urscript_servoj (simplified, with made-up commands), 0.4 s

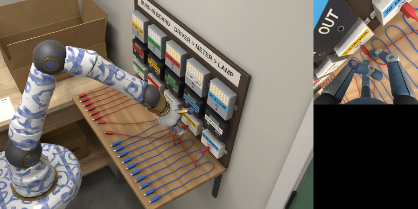R joints -9 21 -28 110 45 26 111, 598 -106 86, 54 0 -84, -81 -29 -52, 29, tips 0 29 102, 17 9 147, -16 9 147. Torso joints 527. Base. Camera 25 -831 1053, 40 61 -68, 85 -53 2
servoj([-0.1484, 0.3612, -0.4878, 1.9282, 0.7910, 0.4452, 1.9359])
rq_move(204)
set_thumb([0.000, 0.029, 0.102])
set_index([0.017, 0.009, 0.147])
set_middle([-0.016, 0.009, 0.147])
set_torso([0.527])
set_base([0.000, 0.000, 0.0000])

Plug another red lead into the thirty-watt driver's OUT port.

servoj([-0.1491, 0.4015, -0.4915, 1.9327, 0.9129, 0.4158, 2.1075])
set_base([0.000, 0.000, 0.0001])
